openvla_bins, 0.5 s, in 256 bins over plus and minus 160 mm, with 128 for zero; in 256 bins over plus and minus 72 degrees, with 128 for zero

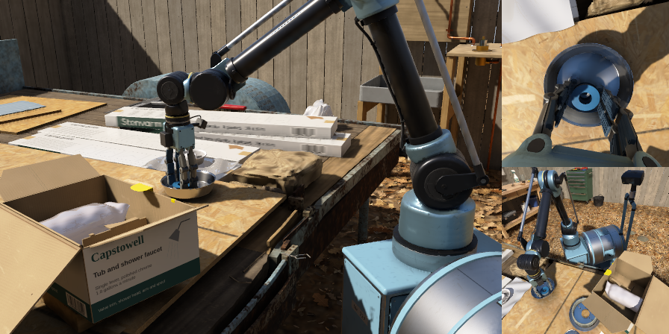R -186 36 1413, 2 94 33, 58 26 -77, 61. Camera 594, -2 -94 -33

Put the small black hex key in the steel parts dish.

127 99 105 128 128 128 129
